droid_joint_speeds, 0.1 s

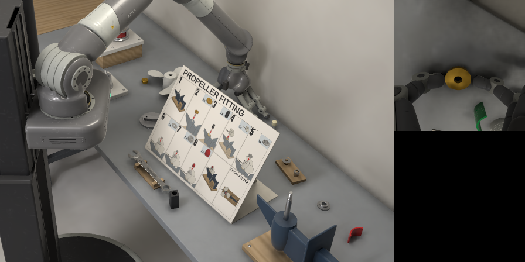R joints -53 63 -23 81 19 49 39, 560 387 5, 0 0 -100, 82 -57 0, 48, tips 0 -37 158, 30 124 157, 0 34 160, -30 125 157. Torso joints 823. Base. Camera 318 -1370 1308, 6 78 -62, 100 -3 5

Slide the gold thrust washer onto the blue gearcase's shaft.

[0.01, 0.01, 0.00, -0.02, 0.00, 0.01, 0.00, 0.73, 0.000, 0.024, 0.000, 0.000, 0.000, 0.000, 0.000, -0.027, -0.001, 0.000, 0.000, 0.000, 0.000, 0.000, 0.000, 0.00]
